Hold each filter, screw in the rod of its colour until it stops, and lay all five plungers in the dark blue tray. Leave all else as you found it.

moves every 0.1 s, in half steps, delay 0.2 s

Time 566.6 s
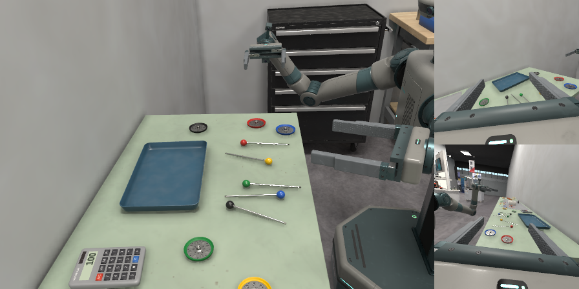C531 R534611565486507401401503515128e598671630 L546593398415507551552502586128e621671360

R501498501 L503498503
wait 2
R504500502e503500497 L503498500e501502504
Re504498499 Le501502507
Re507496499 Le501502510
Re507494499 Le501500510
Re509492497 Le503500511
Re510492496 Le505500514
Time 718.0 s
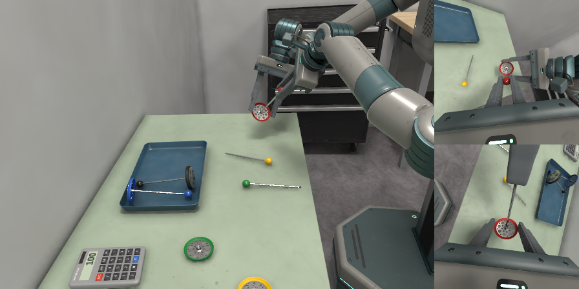C531 R526631506466589469408462494066e587604595 L538605488465572560530448580020e588580371

R504498502501496499500 L503498500448610591500e496466490
L503496500448608591500
R503498503504496499500 L501496501448608591500
L501496501447608592500
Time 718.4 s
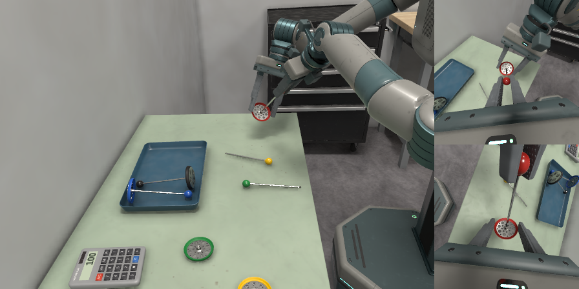C531 R526631506467589469407463492066e587604595 L538605488465572560588503547020e588574369

R503498503503496497500 L501496501447610592500
L501496501447610592500
R503498500501498499500 L501496501447608592500e494468494
R503498500501498499500 L503496500447608592500
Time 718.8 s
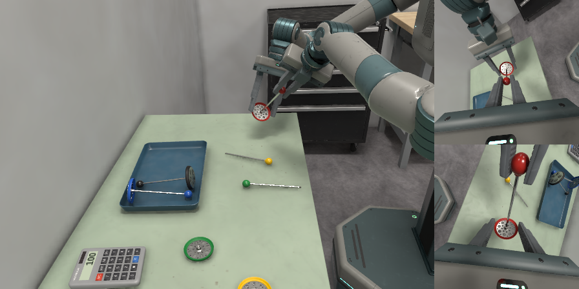C531 R526631506469590470407464490066e586603594 L538605488465572560581555480020e587570368

R503498500500498497500 L503496500447608592500
R504498502502498496500 L503498500448610591500
Re497500491 L503498503448610591500
R501498501501498499500 L503498503447610589500
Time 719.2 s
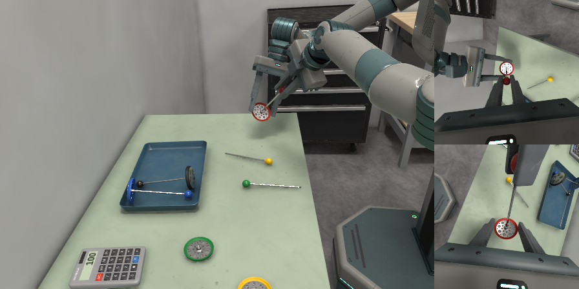C531 R526631506470591470407465488066e585602594 L538605488465573559515567427020e586564367

L503498503447608589500
R503498503500498500500 L503498503448610591500
R503498503 L504498502448606588500
L503498500462578564500
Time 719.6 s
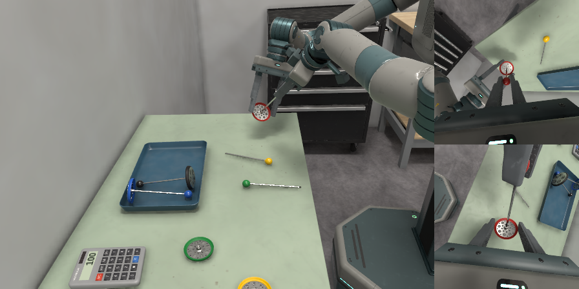C531 R526631506472591471407467487066e585602593 L538605488465572559438530427020e585561367

L503496500479542536500
L503498500493514513500
hold
hold
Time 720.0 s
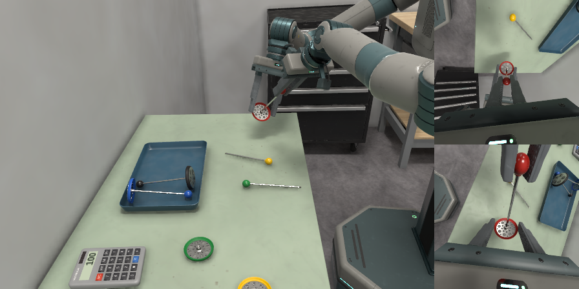C531 R526631506472591470407467486066e585602593 L538605488465572560408484465020e585559367

L503498500500500500513
hold
hold
L503496503
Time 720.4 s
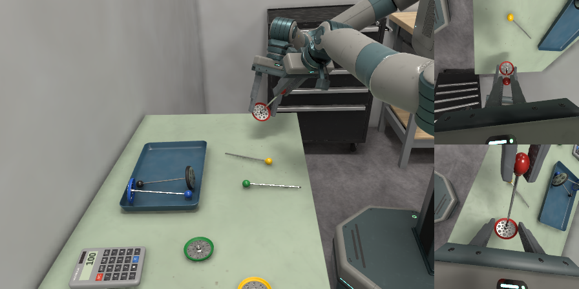C531 R526631506472591471407467486066e585602593 L538605488465572560407483466024e585559367

L503496503500496497500
L503498503515468475500
L503498503531434446500e497510506
L503500503544406422500
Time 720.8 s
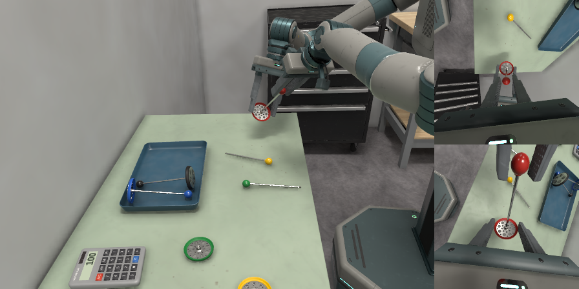C531 R526631506472591471407467486066e585602593 L538605488465572560408484465033e585558367

L503498503552394412500
L504498502553390411500
R503498500499502501500 L503498500553390411500
L501498501553390411500e501520504
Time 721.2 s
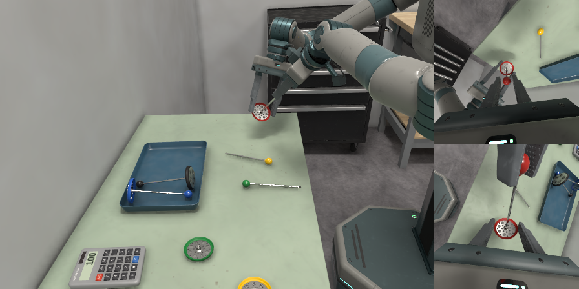C531 R526631506472591471407467486066e585602593 L538605488465572559441532426033e585561367

L503498503555390409500
R501496501499502501500 L503498503553390408500
L503498503553390408500
R501496501499504501500 L501498501552390409500
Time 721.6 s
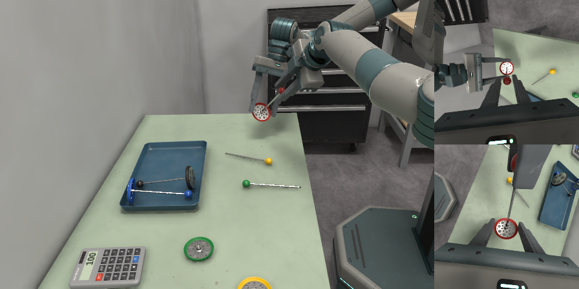C531 R526631506471591470407466487066e585602593 L538605488465572559519568429033e586565367

L501498501553390411500
R503498503500502503500 L504498502553390411500
R501498501498502504500 L504498502553390411500e504526507
L503498503553390411500
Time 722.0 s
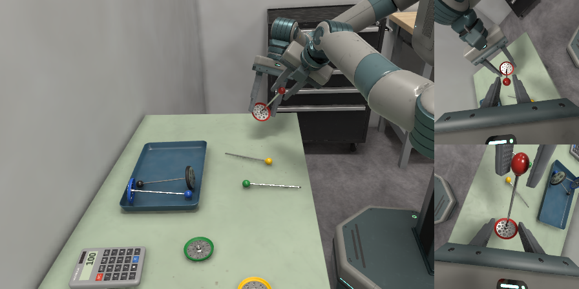C531 R526631506470591470407466489066e585603593 L538605488465573559583553484033e587569368

L503498503553390411500
R501496501499502501500 L501498501552390409500
R501498501499502501500 L501498501552390409500e503530509
L501498501552390409500
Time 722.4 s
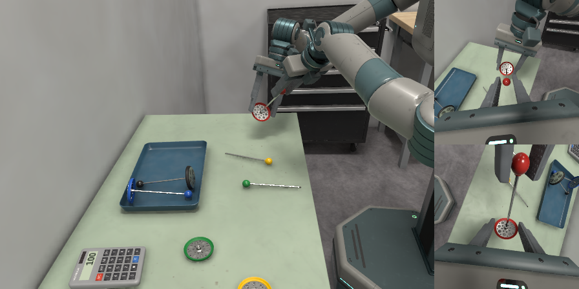C531 R526631506468590470407464490066e586603594 L538605488465572560586499551033e587574369

R503498500499502501500 L503498503553390411500
R504496502499502501500 L503498503553390411500
L504498502553390411500
R501498501500502503500 L504498502552390409500e502536517
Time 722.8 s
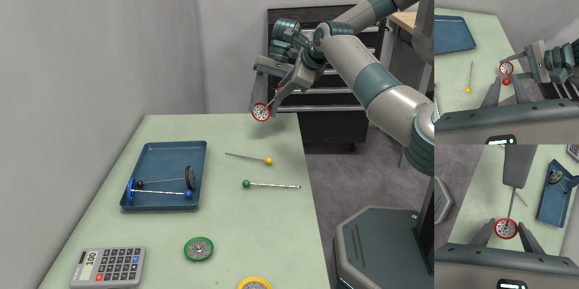C531 R526631506467590470407463491066e586604594 L538605488466572560526446580033e588579371

R501498501500502503500 L503498500552390409500
L501498501552390409500
R503498500499502501500 L501498501552390412500
L501498501546402421500
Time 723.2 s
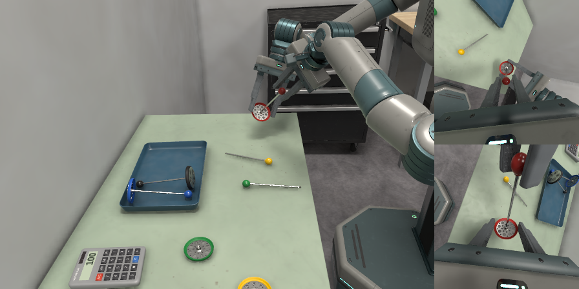C531 R526631506466589470408462493066e587604594 L538605488465572560446432550033e589585373

L503498503540414432500e501534521
R503496503 L503498503536426439500e502542528
L503498503527446455500e503548533
L504498502515470475500
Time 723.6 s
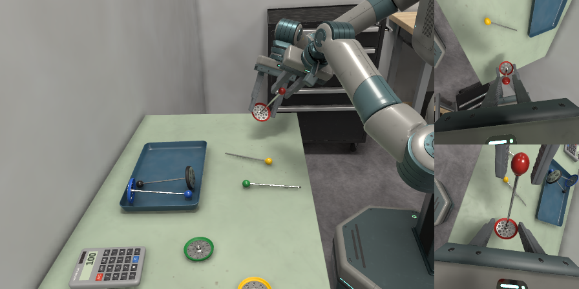C531 R526631505465589470408462493066e587604594 L538605488465572559408461492033e590593377

hold
hold
hold
L501498501500500500467
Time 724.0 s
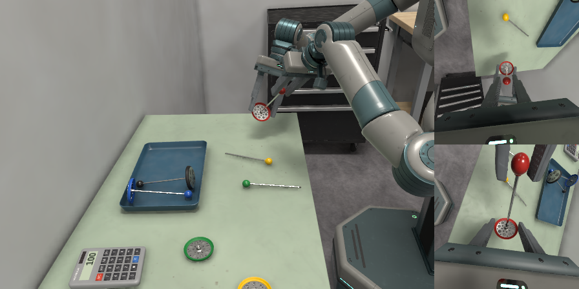C531 R526631506465589470408462493066e587604594 L538605488465572560407477472033e591599381

hold
hold
hold
L503498503494510508500
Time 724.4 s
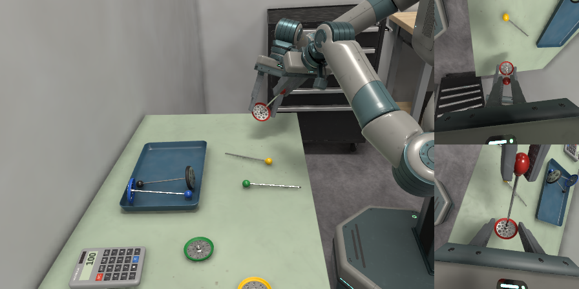C531 R526631506465589470408462493066e587604594 L538605488465572560407478472020e591599381

L503498503478542535500
L503498503463576563500
R503498500500498500500 L501498501451600582500
R503498500501496499500 L503498500448608588500
L503498500447608589500
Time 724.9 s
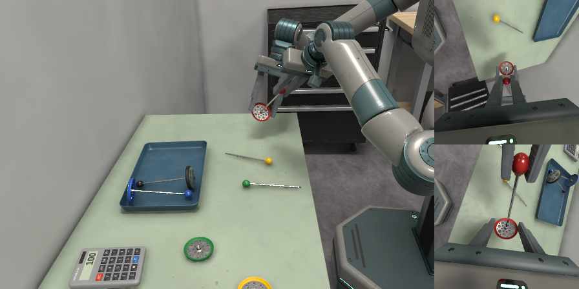C531 R526631506465589470408462494066e587604594 L538605488465572559408461493020e590596379

R504498502501496499500 L501498501448608591500e495454477
R503498503501496499500 L503498503448610591500
L501498501447610592500
R504496502501496499500 L501496501447610592500
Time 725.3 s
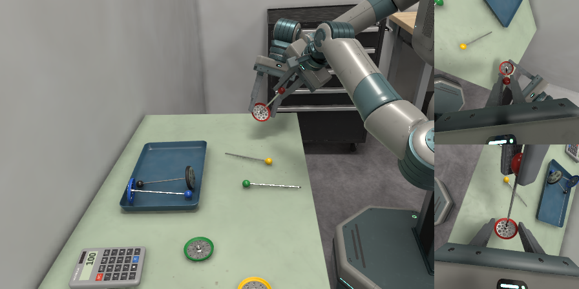C531 R526631506467589470407463492066e587604594 L538605488465572560454431557020e590589375

L501496501448608591500
R504498502501496499500 L501496501448608591500
L501498501448608591500e493462490
R503498500503496497500 L501498501447610592500
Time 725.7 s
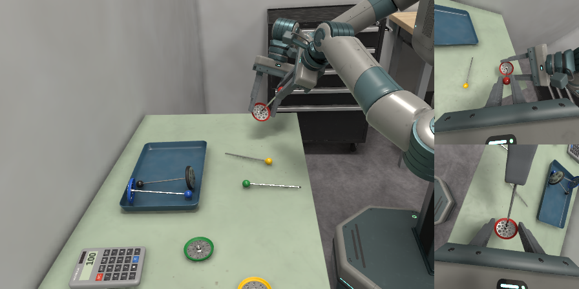C531 R526631506469590470407464490066e586603594 L538605488465572560535451580020e589582372

L501496501447610592500
L501496501447610592500
R503498503501498499500 L503498503447610589500
R503498503501498499500 L503498503447608589500
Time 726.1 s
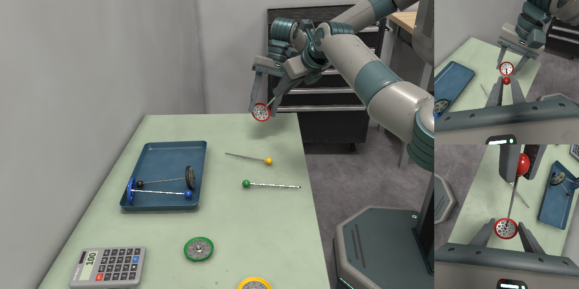C531 R526631506471591470407466488066e585602593 L538605488465572560589506545020e588576370

R503498503503496497500 L503498503448608591500
L503498500447610592500e496470493
L503498500447610592500
R504498502502500496500 L501496501447610592500
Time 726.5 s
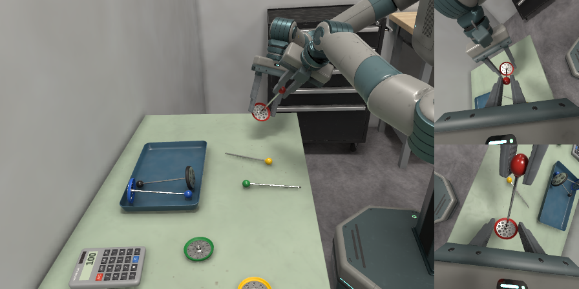C531 R526631506472591470407467486066e585602593 L538605488466573559579557477020e587571369

R503498503502498496500 L503496503448610591500
L503496503448610591500
R501496501500498497500 L503498503448610591500
L504498502448610591500e497472494
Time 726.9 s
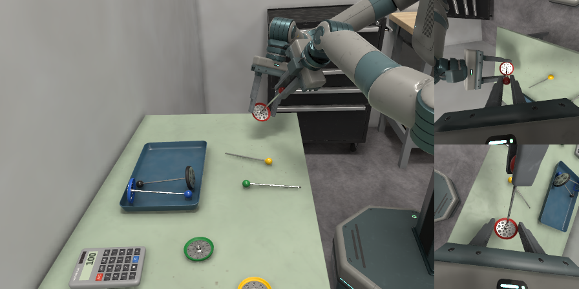C531 R526631506473592471406468485066e584601593 L538605488465573559511566425020e586567368

L504498502448610591500
R503498500499500499500 L504498502448610591500
L503498503453598581500
R501498501 L503498503467566556500
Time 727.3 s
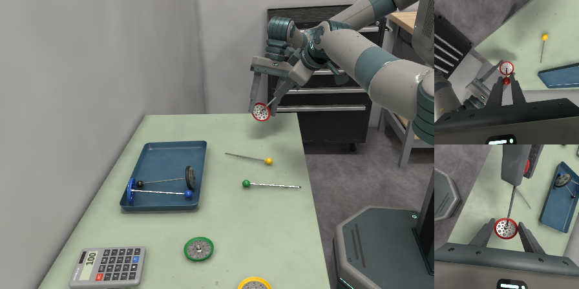C531 R526631506475592471406469483066e584600592 L538605488465572559435527429020e586562367

hold
L504498502496510510500
hold
hold
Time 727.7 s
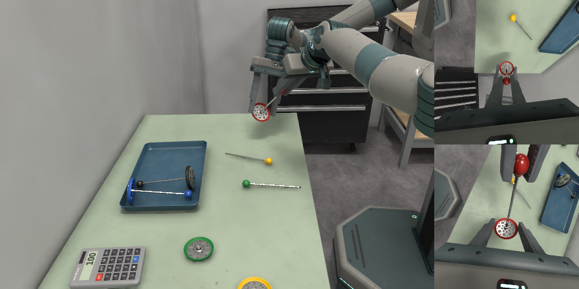C531 R526631506475592471406469483066e584600592 L538605488465572559408485464020e585560367

L503498500500500500513
hold
hold
L501496501513474479500
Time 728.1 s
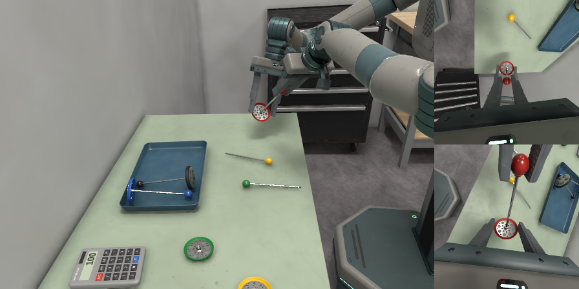C531 R526631506475592471406469483066e584600593 L538605488465572559408484465033e585560367

L503496503530440450500
L503498503544410425500
L503498503550396414500
L501498501550392411500e498520507
